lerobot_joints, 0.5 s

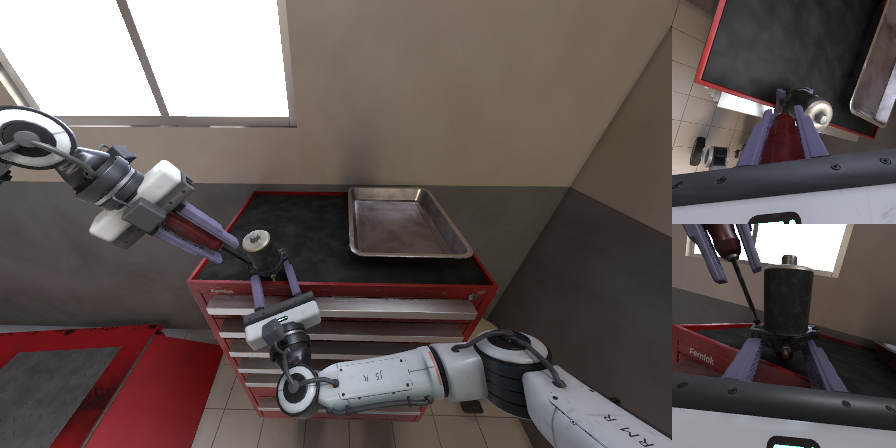R joints 57 3 -101 92 -46 -73 -83, 531 162 32, 90 40 15, 39 -91 9, 55. L joints 121 67 -108 110 -67 66 72, 484 225 111, 30 -44 -85, 45 -72 53, 32. Torso joints 360. Camera 159 2 388, 83 2 -56, 2 -100 0
{"right_j1.pos": 57.1, "right_j2.pos": 2.9, "right_j3.pos": -100.7, "right_j4.pos": 92.2, "right_j5.pos": -46.0, "right_j6.pos": -73.1, "right_j7.pos": -82.7, "right_grip.pos": 43, "left_j1.pos": 121.1, "left_j2.pos": 67.4, "left_j3.pos": -107.6, "left_j4.pos": 109.6, "left_j5.pos": -66.8, "left_j6.pos": 65.7, "left_j7.pos": 72.4, "left_grip.pos": 25, "t1.pos": 360.1}

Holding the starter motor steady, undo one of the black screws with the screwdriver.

{"right_j1.pos": 56.9, "right_j2.pos": 2.7, "right_j3.pos": -100.4, "right_j4.pos": 92.2, "right_j5.pos": -46.6, "right_j6.pos": -73.2, "right_j7.pos": -82.0, "right_grip.pos": 35, "left_j1.pos": 125.8, "left_j2.pos": 66.0, "left_j3.pos": -114.3, "left_j4.pos": 109.6, "left_j5.pos": -65.3, "left_j6.pos": 64.0, "left_j7.pos": 135.9, "left_grip.pos": 1, "t1.pos": 360.8}
